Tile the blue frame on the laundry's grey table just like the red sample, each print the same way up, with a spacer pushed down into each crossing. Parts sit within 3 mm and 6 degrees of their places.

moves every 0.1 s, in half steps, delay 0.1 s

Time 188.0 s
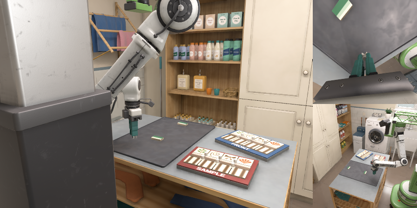C514 R478603504499600501542501409012e452549427

R634500491500516500500e538528539
R634500491500516500500e542528544
R632500491500516500500e548530549
R633500493500516500500e557530551
R633500493501516498500e566530552
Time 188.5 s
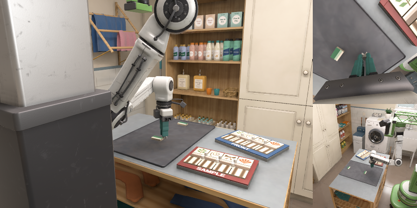C514 R513603502499600500528501404012e464557438

R633498493501516498500e574528551
R633498490500516500500e583528550
R633500493500516500500e589524547
R630500493501516498500e592520544
R626500492501514498500e596518535
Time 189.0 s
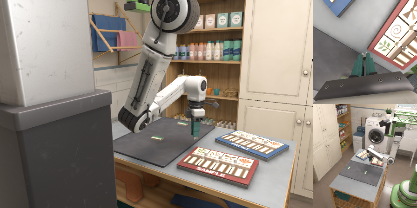C514 R549603499499600500514500401012e487564451

R619500492501514498500
R610500493501514498500e569492552
R609500495501514498500e549468587
R618500496501514498500e554450608
R625498497501514498500e577452593
